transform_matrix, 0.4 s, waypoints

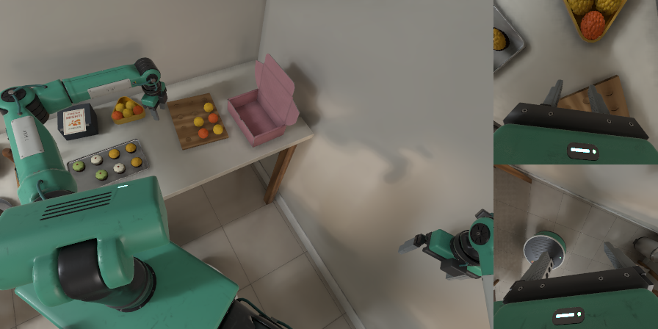R 448 -529 1123, 0 0 -100, 0 -100 0, 110. L 587 460 907, 1 0 -100, 96 27 1, 51. Base. Camera 79 -161 1785, 48 19 -86, 50 -86 9
right matrix: 1.000 0.000 -0.002 0.448 0.000 -1.000 0.000 -0.529 -0.002 0.000 -1.000 1.123; gripper: 0.110
left matrix: -0.269 0.963 0.012 0.587 0.963 0.269 -0.001 0.460 -0.004 0.011 -1.000 0.907; gripper: 0.051
base: 0.000 0.000 0.000

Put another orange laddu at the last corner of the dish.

right matrix: 1.000 0.000 -0.001 0.448 0.000 -1.000 0.001 -0.530 -0.001 -0.001 -1.000 1.123
left matrix: 0.044 0.999 0.007 0.612 0.999 -0.044 -0.011 0.313 -0.011 0.007 -1.000 0.915
